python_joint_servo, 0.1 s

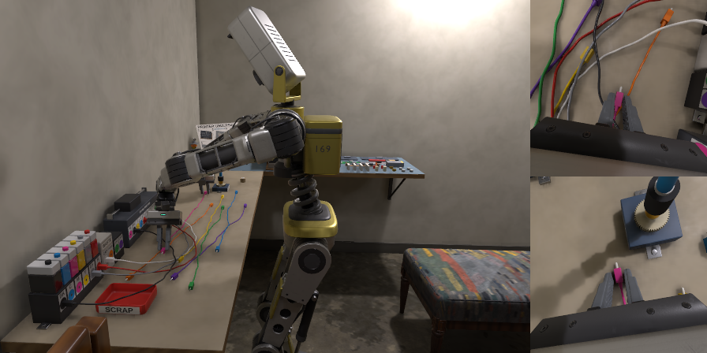R joints 72 60 -110 55 -107 55 -81, 443 -608 17, 1 -43 -90, -100 -3 0, 21. L joints 71 -4 -107 57 -106 90 -18, 449 39 19, -3 42 -91, 100 8 0, 15. Torso joints 452. Base. Camera 44 1190 579, 5 -96 -26, -100 -6 1
right.servo_j([1.249, 1.040, -1.928, 0.961, -1.859, 0.961, -1.416])
right.gripper.move(0.021)
left.servo_j([1.241, -0.068, -1.872, 0.992, -1.857, 1.576, -0.319])
left.gripper.move(0.015)
torso.move(0.452)
base.move(0.000, 0.000, 0.000)

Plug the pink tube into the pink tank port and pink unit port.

right.servo_j([1.247, 1.044, -1.928, 0.968, -1.866, 0.952, -1.405])
right.gripper.move(0.000)
left.servo_j([1.240, -0.068, -1.873, 0.990, -1.857, 1.575, -0.321])
left.gripper.move(0.000)
